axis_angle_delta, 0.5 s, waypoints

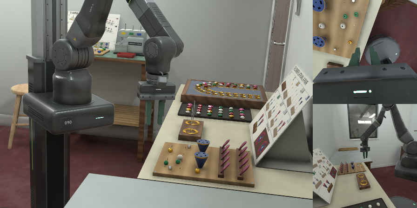R 507 61 111, 0 -1 -100, -37 -93 1, 25. Base. Camera 1569 -739 538, -77 58 -27, 59 81 6

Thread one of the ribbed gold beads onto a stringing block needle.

position: 1.6 5.6 -5.6; rotation: 0.20 0.03 -0.98 3.3
base: 0.0 0.0 0.0
